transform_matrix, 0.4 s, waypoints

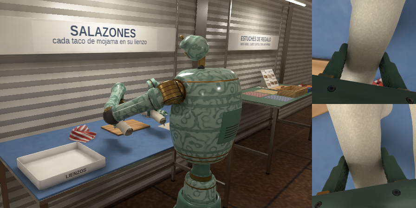R 512 -92 138, 0 0 -100, -11 -99 0, 50. L 488 214 139, 1 0 -100, 10 100 0, 50. Base. Camera -778 1120 643, 70 -68 -24, -69 -72 2
right matrix: 0.994 -0.107 -0.005 0.512 -0.107 -0.994 0.002 -0.092 -0.005 -0.001 -1.000 0.138; gripper: 0.050
left matrix: -0.995 0.100 0.006 0.488 0.100 0.995 0.003 0.214 -0.006 0.003 -1.000 0.139; gripper: 0.050
base: 0.000 0.000 0.000

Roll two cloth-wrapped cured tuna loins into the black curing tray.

right matrix: 0.994 -0.107 -0.004 0.512 -0.107 -0.994 0.002 -0.092 -0.005 -0.001 -1.000 0.139; gripper: 0.046
left matrix: -0.995 0.101 0.006 0.487 0.101 0.995 0.001 0.214 -0.006 0.002 -1.000 0.140; gripper: 0.046
base: 0.000 -0.011 0.000
